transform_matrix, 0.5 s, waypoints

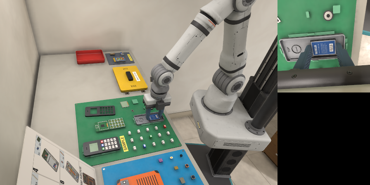R 408 141 17, 0 0 -100, -95 -31 0, 49. Camera 533 767 645, -5 -78 -62, -100 -1 9
matrix: 0.308 -0.952 0.000 0.408 -0.952 -0.308 0.000 0.141 0.000 0.000 -1.000 0.017; gripper: 0.049

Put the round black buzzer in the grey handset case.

matrix: 0.308 -0.951 0.000 0.408 -0.951 -0.308 0.000 0.141 0.000 0.000 -1.000 0.018; gripper: 0.055
